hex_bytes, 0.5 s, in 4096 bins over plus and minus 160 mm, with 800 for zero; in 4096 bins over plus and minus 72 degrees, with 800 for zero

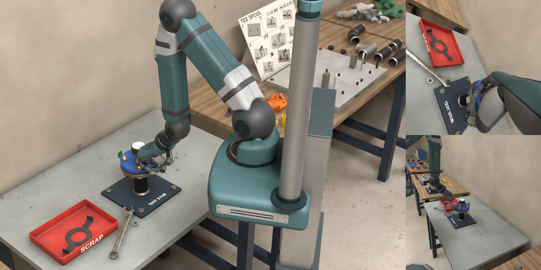R -155 1172 1559, 13 97 20, -94 6 32, 6, tips 18 31 106, 18 61 108, 6 44 66. Base. Camera 1333, 0 55 83, 100 0 0

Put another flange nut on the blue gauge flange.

6E3AA27E07AF7E0824F98800800800800800800800800800800800800
